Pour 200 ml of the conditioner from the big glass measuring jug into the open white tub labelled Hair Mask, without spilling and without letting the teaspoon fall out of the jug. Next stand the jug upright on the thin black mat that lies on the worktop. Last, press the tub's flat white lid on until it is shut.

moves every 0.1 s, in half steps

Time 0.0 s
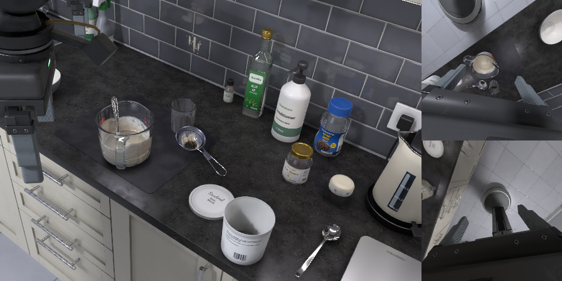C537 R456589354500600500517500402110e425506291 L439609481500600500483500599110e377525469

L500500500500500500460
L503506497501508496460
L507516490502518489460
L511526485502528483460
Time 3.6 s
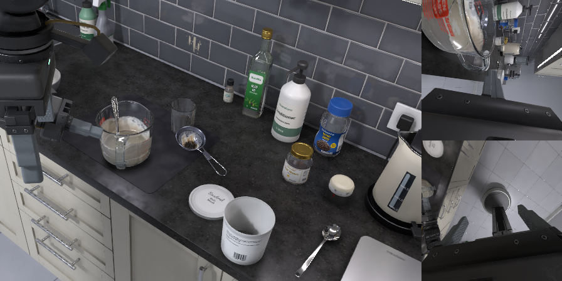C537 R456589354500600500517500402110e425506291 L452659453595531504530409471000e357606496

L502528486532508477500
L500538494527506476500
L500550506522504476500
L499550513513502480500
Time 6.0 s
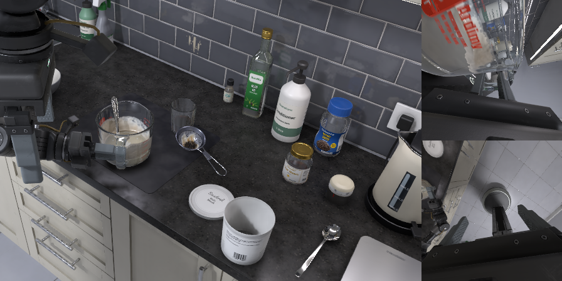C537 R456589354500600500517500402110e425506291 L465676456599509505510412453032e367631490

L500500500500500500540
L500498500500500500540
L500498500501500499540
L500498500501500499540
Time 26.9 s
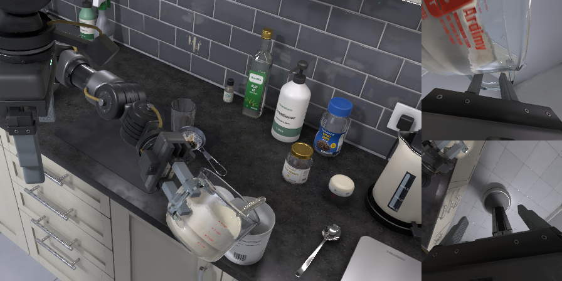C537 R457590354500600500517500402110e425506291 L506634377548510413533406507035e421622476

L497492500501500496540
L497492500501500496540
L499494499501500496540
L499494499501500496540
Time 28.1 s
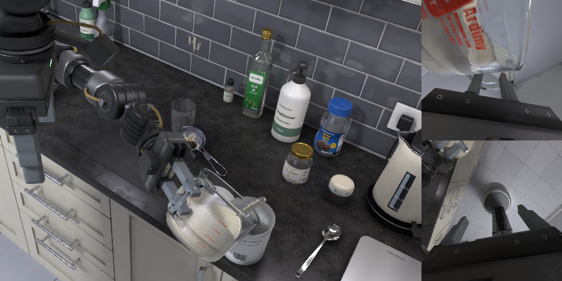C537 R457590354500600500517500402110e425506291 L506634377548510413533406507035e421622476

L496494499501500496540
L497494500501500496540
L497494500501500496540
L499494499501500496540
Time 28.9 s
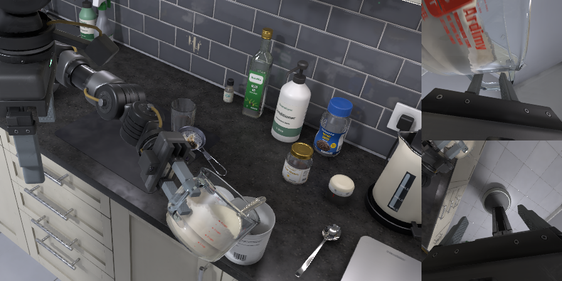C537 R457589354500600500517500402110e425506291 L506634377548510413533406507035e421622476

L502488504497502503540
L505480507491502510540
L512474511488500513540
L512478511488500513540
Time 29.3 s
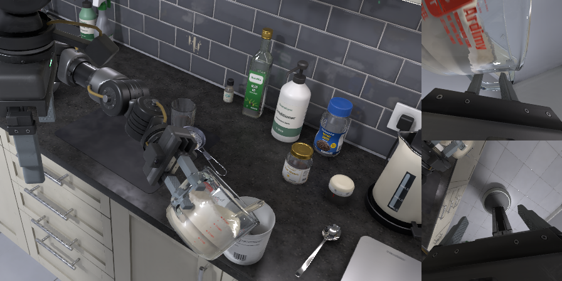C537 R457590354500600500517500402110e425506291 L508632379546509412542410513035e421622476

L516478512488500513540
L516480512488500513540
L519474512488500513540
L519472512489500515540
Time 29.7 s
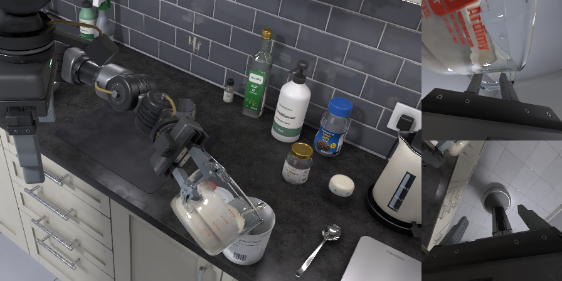C537 R457590354500600500517500402110e425506291 L511628382545506411553418521038e422621475

L518468513489500515540
L518470513488498513540
L513478509490498508540
L504488504496500502540
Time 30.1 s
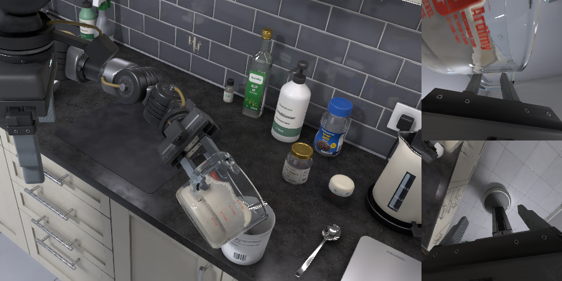C537 R457589354500600500517500402110e425506291 L515624384545505411561425527039e424620474

L499492501499500499540
L497494500500500497540
L497494497500500497540
L497494497500500497540
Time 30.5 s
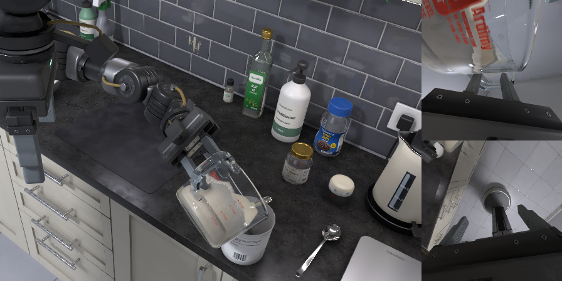C537 R457589354500600500517500402110e425506291 L515624384545505411561425527039e424620474

L497494497500500497540
L497494500500500497540
L497494500500500497540
L497494500500500497540
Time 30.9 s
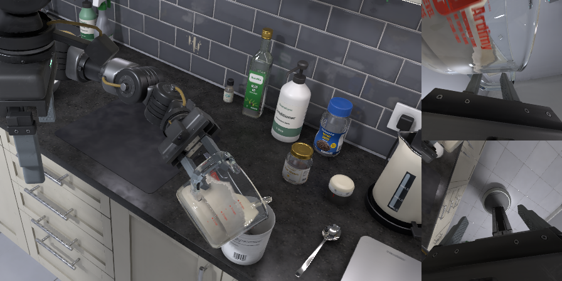C537 R457590354500600500517500402110e425506291 L515624384545505411561425526039e424620474

L497492497500500497540
L497492497500500497540
L497492497500500497540
L497494500500500497540
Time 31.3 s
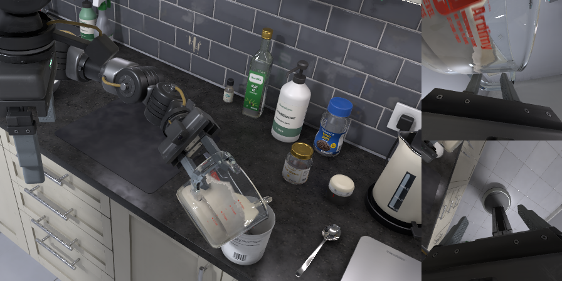C537 R457590354500600500517500402110e425506291 L515624384545505411561425526039e424620474

L497494500500500497540
L497494500500500497540
L497494497499500499540
L497494497499500499540
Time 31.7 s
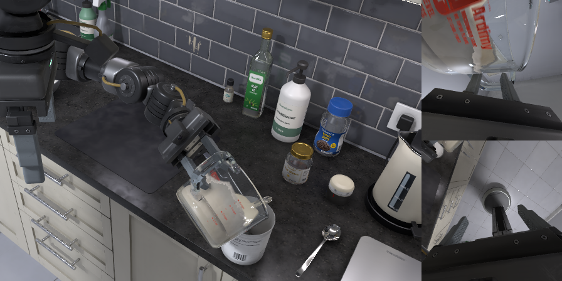C537 R457590354500600500517500402110e425506291 L515624384545505411561426527039e424620474

L497494497500500497540
L497494500500500497540
L497494500500500497540
L497494500500500497540
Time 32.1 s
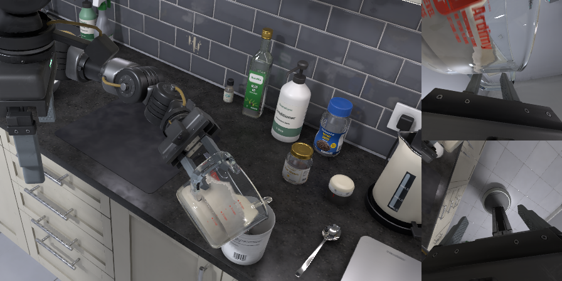C537 R457590354500600500517500402110e425506291 L515624384545505411561425526039e424620474

L497494497500500497540
L497494497500500497540
L497492497500500497540
L497492500500500497540
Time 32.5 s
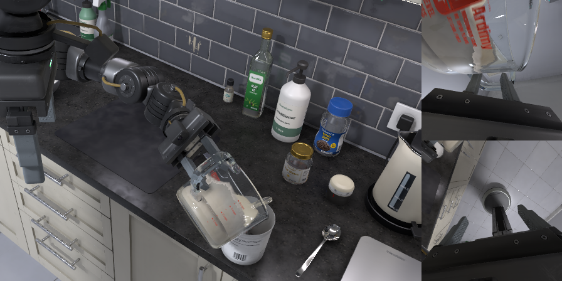C537 R457590354500600500517500402110e425506291 L515624384545505411561425526039e424620474

L497494500500500497540
L497494500500500497540
L500492500497500500540
L509484505492498506540
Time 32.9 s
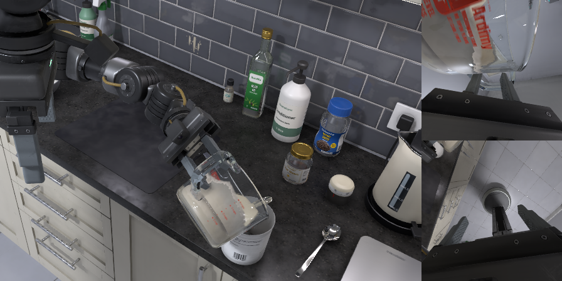C537 R457589354500600500517500402110e425506291 L515624385545505411562426527039e424620474

L516480509489498512540
L519478512488500513540
L515480511489500512540
L507484507495500506540
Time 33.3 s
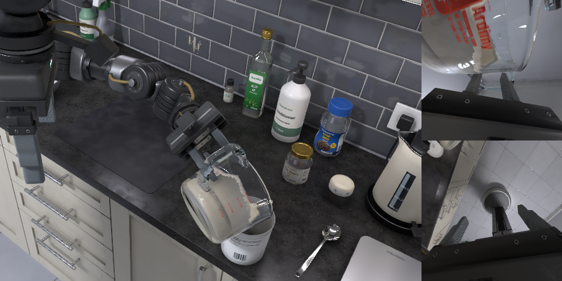C537 R457590354500600500517500402110e425506291 L519621387545502411569436533039e426620472

L500490503499500499540
L497494497500500497540
L497494497500500497540
L497494497499500499540
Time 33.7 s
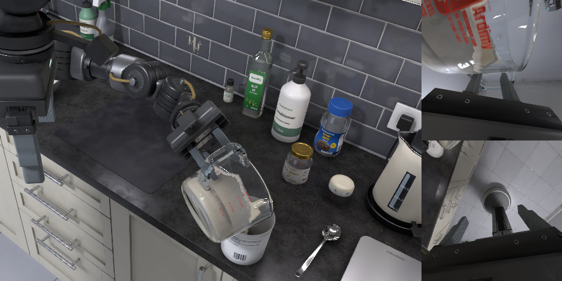C537 R456589354500600500517500402110e425506291 L519621387544503410569435532039e426619472

L497494500499500499540
L497496500499500499540
L497494500500500497540
L497492497500500497540
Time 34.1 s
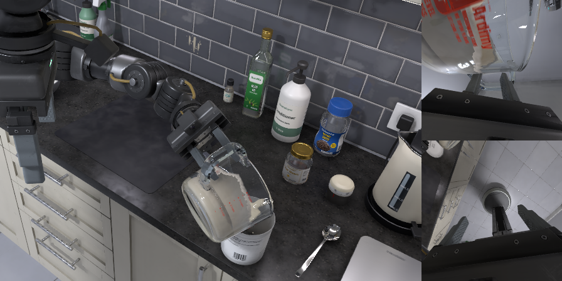C537 R457590354500600500517500402110e425506291 L519621387544503410569435532039e426619472

L497492497499500499540
L497494497499500499540
L497496500499500499540
L497494500500500497540
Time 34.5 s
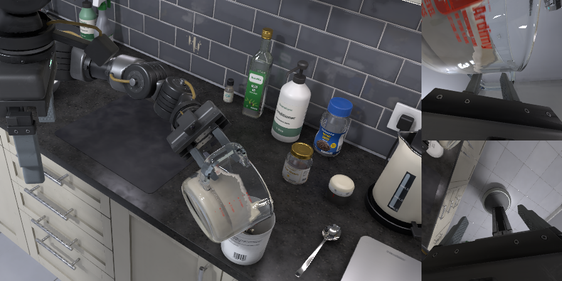C537 R457590354500600500517500402110e425506291 L519621387544502410569435533039e426619472

L497494500499500499540
L497494497499500499540
L497494497499500499540
L497492497500500497540
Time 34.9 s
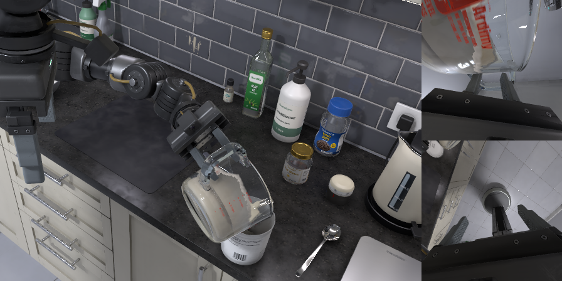C537 R457589354500600500517500402110e425506291 L519621387544502410569435533039e426620472

L497494500500500497540
L497494500499500499540
L497494500500500500540
L497494497500500500540
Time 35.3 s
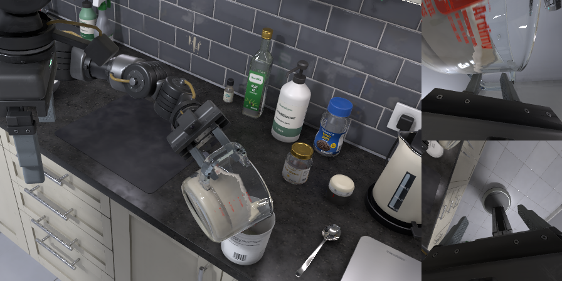C537 R457590354500600500517500402110e425506291 L519621387544503410569435532039e426619472

L497494497500500497540
L497494497499500499540
L499494499499500499540
L491498495503500494540
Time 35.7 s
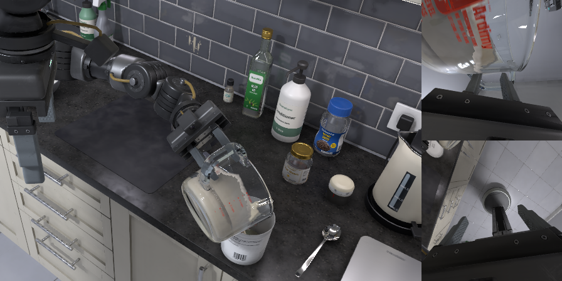C537 R457589354500600500517500402110e425506291 L519621387544503410569435532039e426619472

L475512486509500484540
L462524476516500474540e481502515
L458530472520500469540
L459528474521500468540
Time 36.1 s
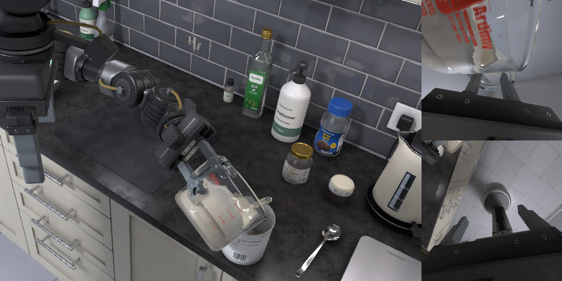C537 R456589354500600500517500402110e425506291 L513627382546506411556421524040e424620474

L462528476520500469540
L465528476520502469540
L468524479521502468540
L474516481517502472540
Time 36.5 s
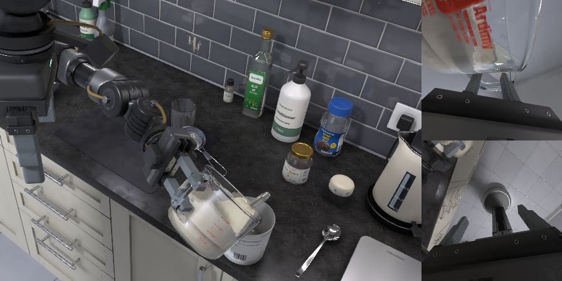C537 R457589354500600500517500402110e425506291 L506633378547509412538408510040e421622476

L483506489509500484540
L493498496503500494540
L497496500500500497540
L500494500500502497540
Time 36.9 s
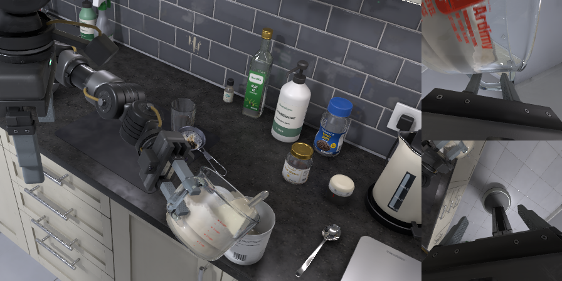C537 R456589354500600500517500402110e425506291 L505634377547509412535407509040e420622476

L499494499501502496540
L499494499501500496540
L496494499501500496540
L496494499500500497540
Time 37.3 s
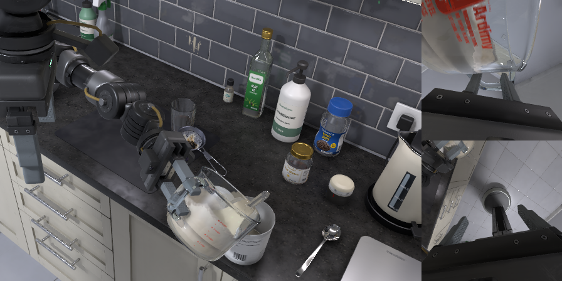C537 R457589354500600500517500402110e425506291 L505634377547510412535407508040e420622476

L497494500501500496540
L499494499501500496540
L499494499501500496540
L497494497500500497540
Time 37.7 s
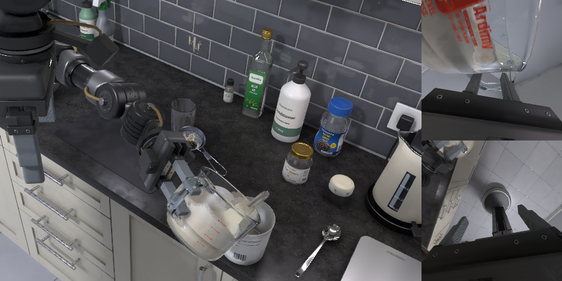C537 R457590354500600500517500402110e425506291 L505634377547510412535407508040e421622476

L496494499500500497540
L497494500501500496540
L497494500501500496540
L499494499501500496540
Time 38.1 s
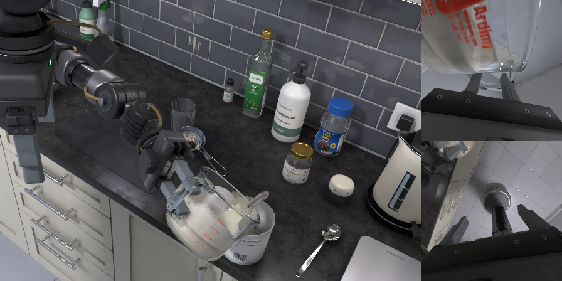C537 R456589354500600500517500402110e425506291 L505634377547510412535407508040e420622476

L499494499501500496540
L499494499501500496540
L497494500501500496540
L497494500501500496540
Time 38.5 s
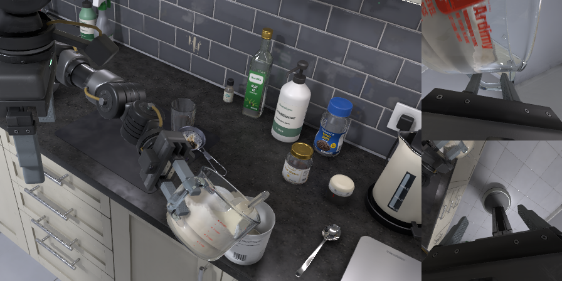C537 R457589354500600500517500402110e425506291 L505634377547510412535407508040e421622476

L497494500501500496540
L499494499500500497540
L499494499498500496540
L497494497500500494540
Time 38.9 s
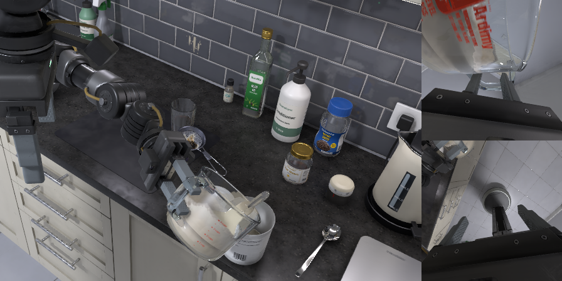C537 R457589354500600500517500402110e425506291 L505634377547510412535407509040e421622476

L496496499501500496540
L496494499501500496540
L497494500501500496540
L499494499501500496540
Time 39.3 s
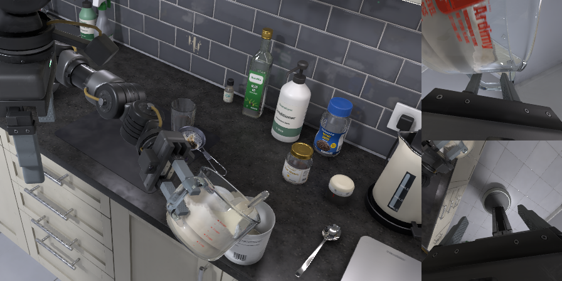C537 R456589354500600500517500402110e425506291 L505634377547510412535407508040e420622476

L499496499500500497540
L499494499500500497540
L497494500501500496540
L497494500501500496540
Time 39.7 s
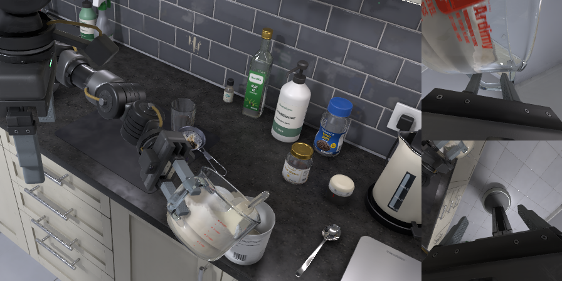C537 R457589354500600500517500402110e425506291 L505634377547510412535407508040e420622476

L497494500501500496540
L499494499501500496540
L499494499501500496540
L497494497501500496540
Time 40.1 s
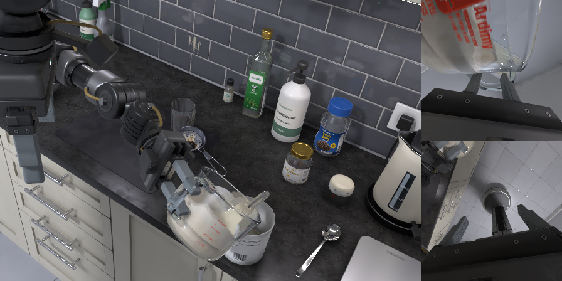C537 R457589354500600500517500402110e425506291 L505634377547510412535407508040e421622476

L496494499501500496540
L497494500500500497540
L497494500500500497540
L499494499501500496540
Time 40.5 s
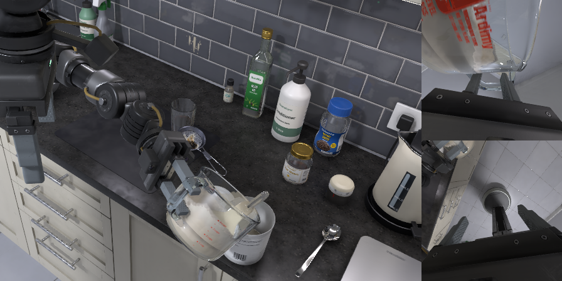C537 R456589354500600500517500402110e425506291 L505634377547510412535407508040e420622476

L499494499501500496540
L499494499501500496540
L497494500500500494540
L496494499500500494540
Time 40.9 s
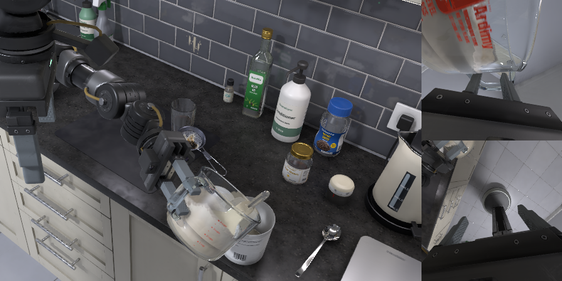C537 R457589354500600500517500402110e425506291 L505634377547510412535407508040e420622476

L497496500500500497540
L499494499500500497540
L499494499501500496540
L497494497501500496540
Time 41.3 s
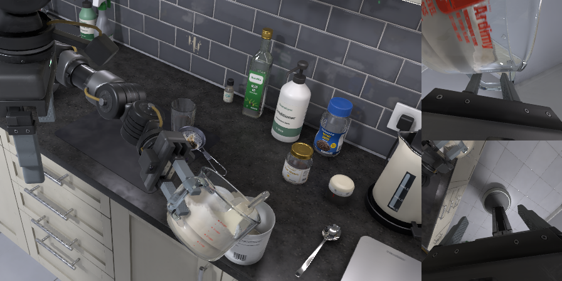C537 R457589354500600500517500402110e425506291 L505634377547510412535407508040e420622476

L496494499501500496540
L497494500501500496540
L497494500501500496540
L499494499501500496540
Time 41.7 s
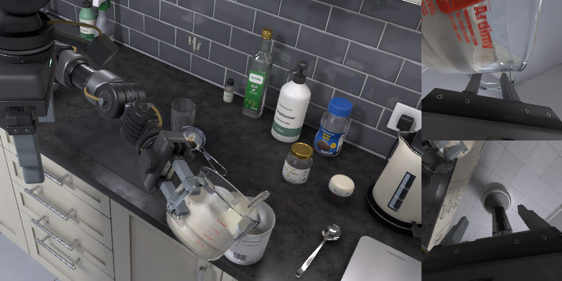C537 R456589354500600500517500402110e425506291 L505634377547510412535407508040e420622476

L499494499501500496540
L499494499501500496540
L497494500500500497540
L499492501499500499540
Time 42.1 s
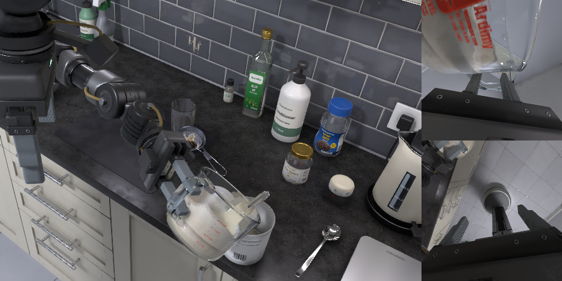C537 R457589354500600500517500402110e425506291 L505634377547510412535407508040e420622476

L506484505493500505540
L515474511489500512540
L522472515487500518540
L525474517484500521540
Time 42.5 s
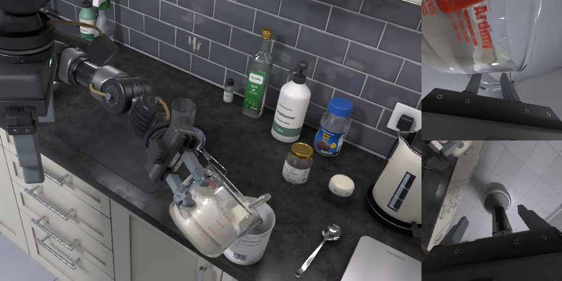C537 R456589354500600500517500402110e425506291 L509631380546508411547413516040e421621475

L525470517483498522540
L526464519484498521540
L528462520484500521540
L529464521484500521540
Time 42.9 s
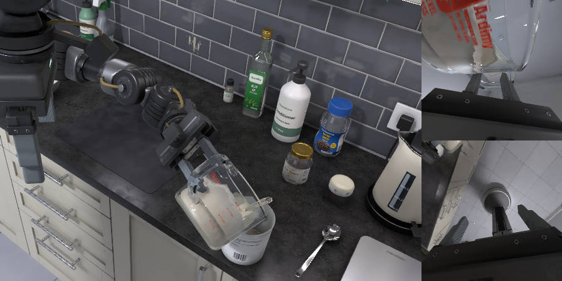C537 R456589354500600500517500402110e425506291 L515625384544505411561426526040e424620474

L532468521483498522540
L531470520484498518540
L519480512491498510540
L504488504496500502540
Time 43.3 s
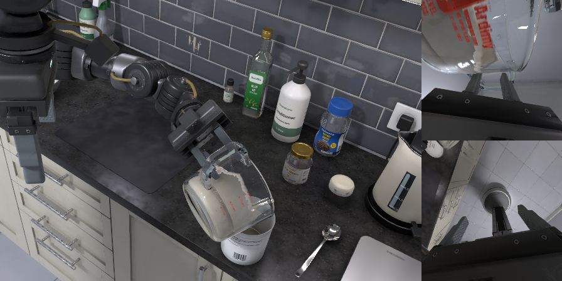C537 R457590354500600500517500402110e425506291 L520621388544503410570436533040e427619472

L496494499499500499540
L496494499500500497540
L497494500500498497540
L499494499500500497540
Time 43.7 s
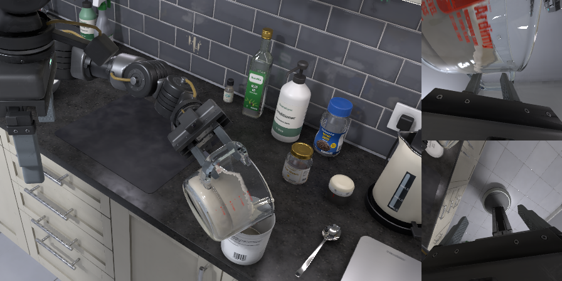C537 R456589354500600500517500402110e425506291 L520621388545503411570436533040e427619472

L499496499499500499540
L499494499499500499540
L496494499499500499540
L496492499499500499540
